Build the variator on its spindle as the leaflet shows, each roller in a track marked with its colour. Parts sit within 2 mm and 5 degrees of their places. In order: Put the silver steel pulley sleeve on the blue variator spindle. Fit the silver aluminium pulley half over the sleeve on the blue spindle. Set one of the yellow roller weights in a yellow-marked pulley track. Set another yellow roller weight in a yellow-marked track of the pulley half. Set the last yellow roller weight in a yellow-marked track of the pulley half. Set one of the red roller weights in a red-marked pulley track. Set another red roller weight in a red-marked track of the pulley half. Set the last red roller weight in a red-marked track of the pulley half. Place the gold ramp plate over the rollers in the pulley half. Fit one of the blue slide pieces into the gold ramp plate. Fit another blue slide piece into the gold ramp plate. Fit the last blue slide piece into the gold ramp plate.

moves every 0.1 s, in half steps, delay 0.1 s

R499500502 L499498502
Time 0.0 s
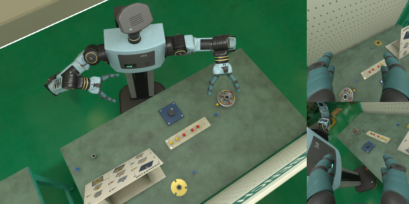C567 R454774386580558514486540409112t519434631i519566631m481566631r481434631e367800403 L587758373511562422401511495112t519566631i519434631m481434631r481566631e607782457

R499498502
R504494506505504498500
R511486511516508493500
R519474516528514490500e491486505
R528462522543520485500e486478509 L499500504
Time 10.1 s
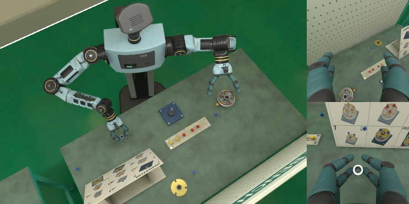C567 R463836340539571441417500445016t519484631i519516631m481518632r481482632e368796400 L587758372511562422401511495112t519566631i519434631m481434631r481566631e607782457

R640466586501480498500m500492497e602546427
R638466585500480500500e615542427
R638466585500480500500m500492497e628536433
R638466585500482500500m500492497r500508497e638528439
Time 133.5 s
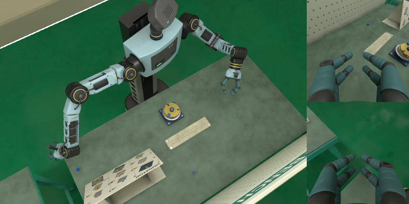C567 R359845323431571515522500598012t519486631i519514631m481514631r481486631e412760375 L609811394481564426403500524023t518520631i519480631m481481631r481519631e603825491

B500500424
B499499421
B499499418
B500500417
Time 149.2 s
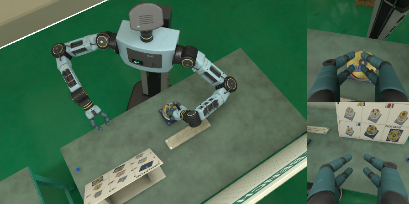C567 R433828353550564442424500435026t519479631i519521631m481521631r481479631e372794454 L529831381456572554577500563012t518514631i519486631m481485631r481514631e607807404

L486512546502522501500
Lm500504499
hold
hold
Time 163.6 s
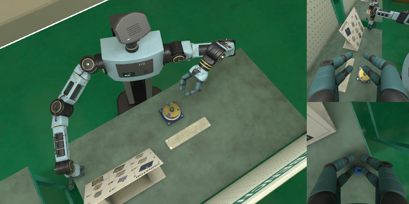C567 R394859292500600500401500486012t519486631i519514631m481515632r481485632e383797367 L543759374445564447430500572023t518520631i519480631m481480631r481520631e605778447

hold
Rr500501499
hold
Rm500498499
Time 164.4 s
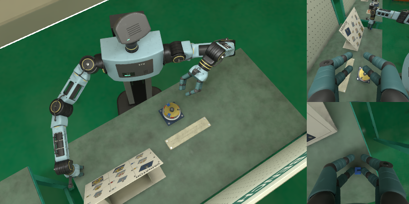C567 R394858292500600500401500486012t519486631i519514631m481514631r481485631e382796368 L543759374445565447430500572023t518520631i519480631m481480631r481520631e605778447

R503480503500498500500r500502499
R512464507498494499500m500498499
R539460520490482498500r500502499
R574466536483466495500
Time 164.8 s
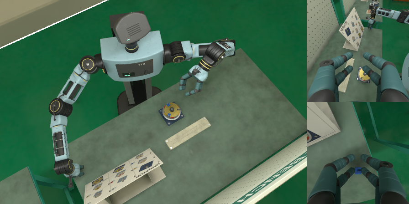C567 R395855292500600499401500484012t519486631i519514631m481514631r481485631e381796368 L543759374445565447430500572023t518520631i519480631m481480631r481520631e605778447

R608474554477450493500r500503499
R629480565474440490500
R642486572474434485500
R645488573473432481500e473504530
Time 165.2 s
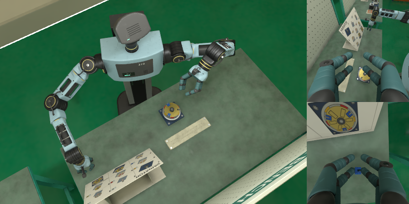C567 R412850300505599486409498458012t519486631i519514631m481514631r481485631e374796374 L543759374445564447430500572023t518520631i519480631m481480631r481520631e605778447

R647490574477430478500
R646492576477430476500m500497499
R645492575479428472500
R644492577482428469500r500503499
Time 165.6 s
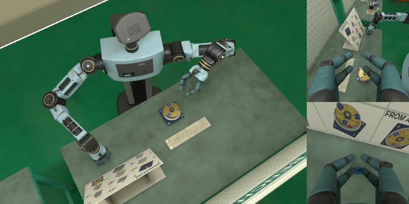C567 R437848311523595477433499426012t519486631i519514631m481514631r481486631e371798378 L543759374445565447430500572023t518520631i519480631m481480631r481520631e605778447

R644492577485428468500
R643492574488428465500
R643492572491428464500e535532482
R642492572493428463500
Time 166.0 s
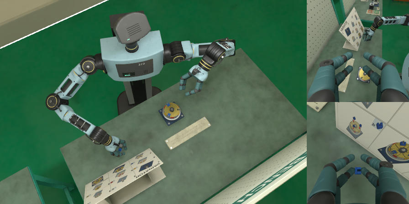C567 R461847323547587484468500405012t519486631i519514631m481514631r481486631e373802378 L543759374445565447430500572023t518520631i519480631m481480631r481520631e605778447

R642492572496426462500
R640494569500426461500
R639496566502428462500
R636500565506430464500
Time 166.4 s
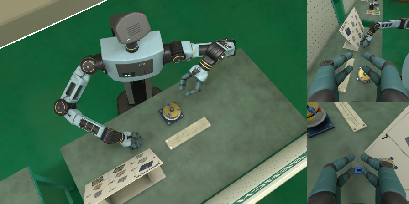C567 R485846335566575506509501400012t519486631i519514631m481514631r481486631e382808374 L543759374445565447430500572023t518520631i519480631m481480631r481520631e605778447

R630508563509434467500r500504499
R620516556510440470500
R589528542509456478500m500496499
R554536526505472487500
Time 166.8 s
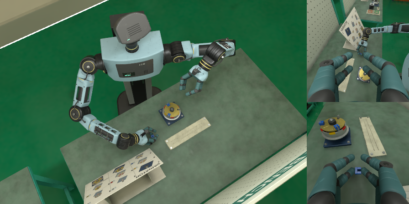C567 R506847345571561536545501411012t519486631i519514631m481514631r481486631e401816369 L544759374445565447430500572023t518520631i519480631m481480631r481520631e605778447

R525530514
hold
hold
hold
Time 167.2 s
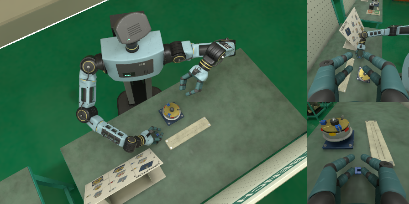C567 R511852348569558543553500415012t519486631i519514631m481514631r481486631e410818368 L543759374445564447430500572023t518520631i519480631m481480631r481520631e605778447

hold
R497500501501500498500
hold
hold
hold
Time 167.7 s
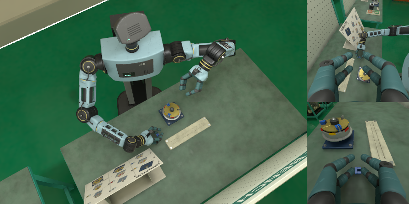C567 R511852348570557543552500415012t519486631i519514631m481514631r481486631e410819369 L544759374445564447430500572023t518520631i519480631m481480631r481520631e605778447

hold
hold
R497498501
hold
Rm500496498
R497498501
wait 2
R497508501m500496499
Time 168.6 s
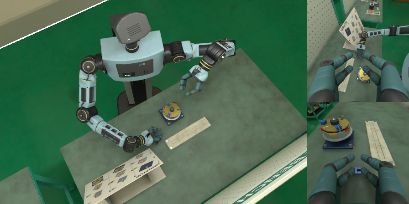C567 R511852348570557543552500415012t519486631i519514631m481514631r481486631e410819369 L544759374445564447430500572023t518520631i519480631m481480631r481520631e605778447

R497518501
R497522501
R497520501
R497514501
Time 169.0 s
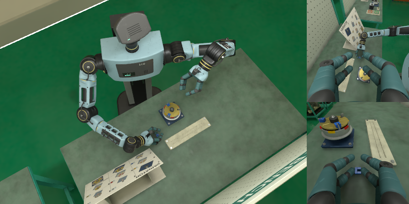C567 R511854348570557543552500415012t519486631i519514631m481514631r481486631e410819369 L544759374445564447430500572023t518520631i519480631m481480631r481520631e605778447

hold
hold
hold
R499500502499500502500t500494500i500506500m500502499r500497499
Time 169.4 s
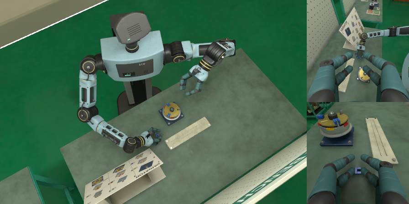C567 R511856347570557543552500415012t519486631i519514631m481514631r481486631e411820369 L544759374445564447430500572023t518520631i519480631m481480631r481520631e605778447

Rt500493500i500508500m500505500r500494499
Ri500507500m500506500r500493499
R497498501m500506500
Rm500504500r500497501
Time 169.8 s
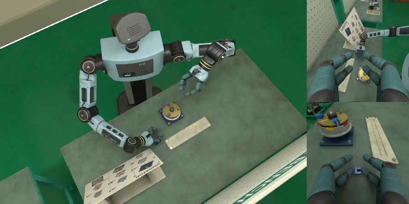C567 R511856347569558543552500415025t519480631i519520631m481518631r481482630e411820369 L544759374445564447430500572023t518520631i519480631m481480631r481520631e605778447

hold
hold
hold
R499478502
R499460502498504499500
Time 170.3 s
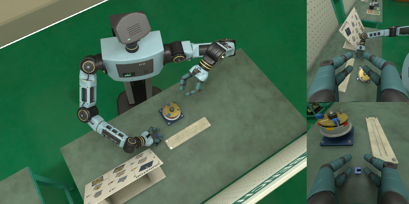C567 R511856347569558543552500415027t519479631i519522631m481521631r481479631e411820369 L544759374445564447430500572023t518520631i519480631m481480631r481520631e605778447

R497452501497516501500e472486495
R497460503499532504500e455490504
R497472503499548504500e442494511
R499480504498562506500e439498519
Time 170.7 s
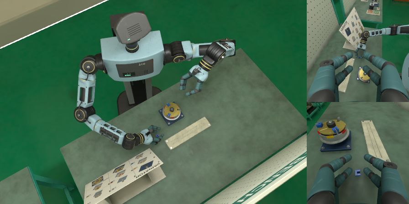C567 R511849347573559534543500410027t519479631i519522631m481521631r481479631e407818369 L544759374445564447430500572023t518520631i519480631m481480631r481520631e605778447

R499482504498570506500
R499482504498572506500
R500484506500574504500
R500484504500574504500
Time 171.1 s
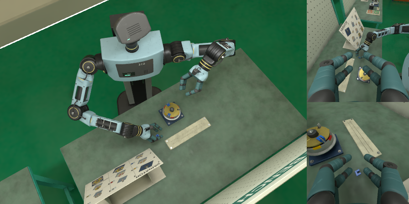C567 R511847347577563504505500400027t519479631i519522631m481521631r481479631e398818372 L543759374445564447430500572023t518520631i519480631m481480631r481520631e605778447

R500486504502574505500
R499484502501576507500
R498486499501578507500
R499486497501578507500
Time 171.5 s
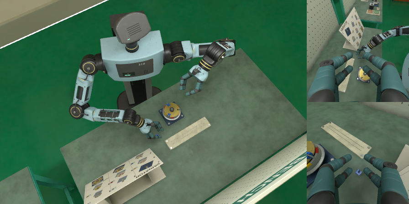C567 R511845347570566473464500407027t519479631i519522631m481522631r481479631e398822376 L543759374445564447430500572023t518520631i519480631m481480631r481520631e605778447

R499488497502578505500
R498490499504576506500
R496496500504570506500
R496504500504560506500e573520516
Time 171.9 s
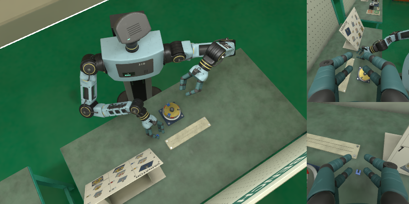C567 R511843345551569448428501430027t519479631i519522631m481522631r481479631e409830381 L544759374445565447430500572023t518520631i519480631m481480631r481520631e605778447

R496518500502542505500
R497530503501524503500
R497526503
hold
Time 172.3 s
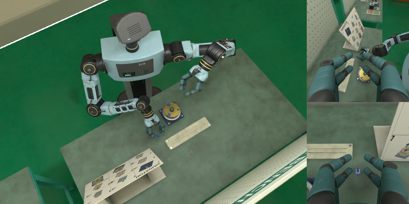C567 R510846345537570439414500448027t519479631i519522631m481522631r481479631e418833384 L544759374445564447430500572023t518520631i519480631m481480631r481520631e605777447

hold
hold
hold
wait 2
R498518499502502501500
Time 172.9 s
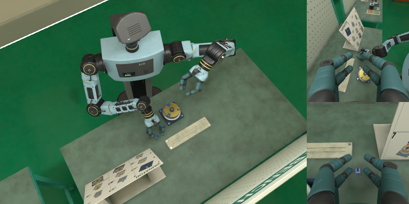C567 R510847345536570439414500449027t519479631i519522631m481522631r481479631e418834384 L544759374445564447430500572023t518520631i519480631m481480631r481520631e605777447

R500538500502504501500
R499548502
R499544504500504500500e494506509
R497530503
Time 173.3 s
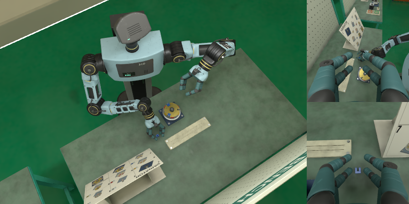C567 R511853345535571439413500450027t519479631i519522631m481522631r481479631e418835386 L544759374445564447430500572023t518520631i519480631m481480631r481520631e605777447

hold
hold
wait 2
Rt500505500i500495500m500496500r500506500
hold
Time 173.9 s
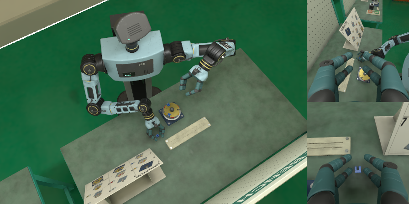C567 R510856345534571438413500451027t519479631i519522631m481522631r481479631e417835386 L544759374445564447430500572023t518520631i519480631m481480631r481520631e605777447

Rt500505500i500495500
Rt500504500i500495500m500496500r500504500
Rm500496500
Rt500505498i500492497m500493498r500508497
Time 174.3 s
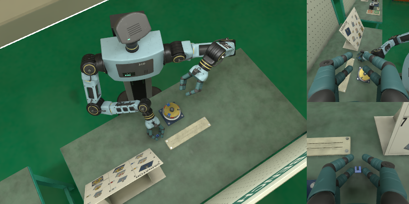C567 R510856345534571438413500451017t519484631i519517631m481518631r481484631e417835386 L544759374445564447430500572023t518520631i519480631m481480631r481520631e605777447

Rt500501500i500499500m500498500r500501500
hold
R499488502500498500500m500498501
R500468504500496500500
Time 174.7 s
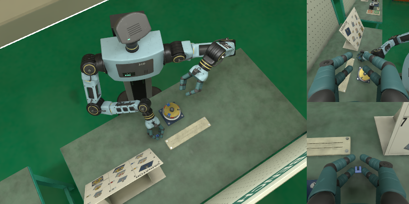C567 R510856345534571438413500451010t519487631i519513630m481516631r481485631e417835386 L544759374445564447430500572023t518520631i519480631m481480631r481520631e605777447

R510444517500486500500
R526424538500470500500
R541412559500452500500m500497499r500502499e514480469
R550404574500438500500e520472461
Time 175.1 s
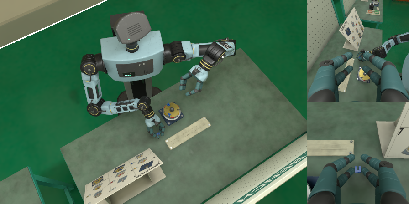C567 R512848347539571441416500445012t519486631i519514631m481515632r481485632e418834385 L544759374445564447430500572023t518520631i519480631m481480631r481520631e605777447

R557404583501430498500e525470458
R560408586501424498500
R561424589501424498500m500497499
R561444589501424498500r500503499
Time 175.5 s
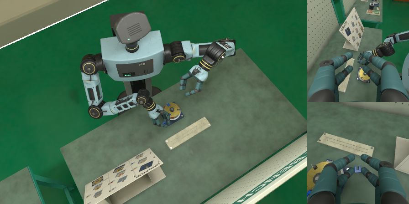C567 R522833361557571459442500419012t519486631i519514631m481515632r481485631e422829378 L544759374445564447430500572023t518520631i519480631m481480631r481520631e605777447

R559474588501426498500
R557504585501428498500
R548526575503436499500
R535536559503450499500r500504499
